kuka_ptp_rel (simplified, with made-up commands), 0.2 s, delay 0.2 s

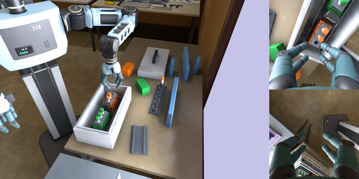R joints 84 64 -81 131 90 -95 -109, 362 -201 190, 0 0 -100, -100 6 0, 41, tips 19 -29 131, 19 29 131, -19 29 131, -19 -29 131. L joints 75 73 -80 131 -95 89 -55, 363 246 151, -1 -1 -100, -39 -92 2, 29, tips 18 23 131, 19 -23 131, -19 -22 131, -19 22 131. Torso joints 709. Base. Camera 984 -86 735, -60 45 -66, 60 80 0

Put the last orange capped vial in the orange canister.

R: PTP_REL {A1 -0.01, A2 0.01, A3 -0.01, A4 -0.05, A5 -0.01, A6 0.02, A7 -0.06}
L: PTP_REL {A1 -0.84, A2 4.78, A3 0.70, A4 -4.33, A5 0.92, A6 -0.96, A7 -8.98}
L: GRIP(29.4)
